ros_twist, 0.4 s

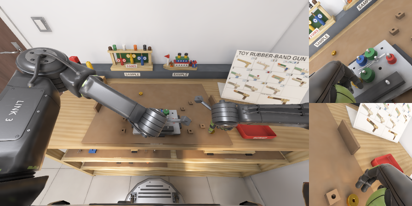R 364 -289 48, -1 0 -100, 56 -83 0, 37, tips 15 21 124, 23 72 125, 6 73 125, -10 41 66, -22 39 59. L 368 -10 58, 1 -1 -100, -100 -2 -1, 15, tips 15 -26 124, 15 -68 126, 6 -44 71, -10 -39 65, -22 -39 59. Base. Head 0 46. Camera 103 -2 492, 69 0 -72, 0 -100 0

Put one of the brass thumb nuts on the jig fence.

right_twist: {linear: {x: 0.000, y: 0.000, z: 0.000}, angular: {x: 0.00, y: 0.00, z: 0.00}}
right_gripper: {position: 0.037}
right_thumb: {thumb_x: 0.000, thumb_y: 0.000, thumb_z: 0.000}
right_index: {index_x: 0.000, index_y: 0.000, index_z: 0.000}
right_middle: {middle_x: 0.000, middle_y: 0.000, middle_z: 0.000}
right_ring: {ring_x: 0.000, ring_y: 0.000, ring_z: 0.000}
right_little: {little_x: 0.000, little_y: 0.000, little_z: 0.000}
left_twist: {linear: {x: 0.121, y: 0.046, z: 0.105}, angular: {x: 0.00, y: 0.00, z: -0.12}}
left_gripper: {position: 0.016}
left_thumb: {thumb_x: 0.000, thumb_y: 0.000, thumb_z: 0.000}
left_index: {index_x: 0.000, index_y: 0.000, index_z: 0.000}
left_middle: {middle_x: 0.000, middle_y: 0.000, middle_z: 0.003}
left_ring: {ring_x: 0.000, ring_y: 0.000, ring_z: 0.000}
left_little: {little_x: 0.000, little_y: 0.000, little_z: 0.000}
cmd_vel: {linear: {x: 0.000, y: 0.000}, angular: {z: 0.000}}
head: {pan: 0.00, tilt: 0.00}
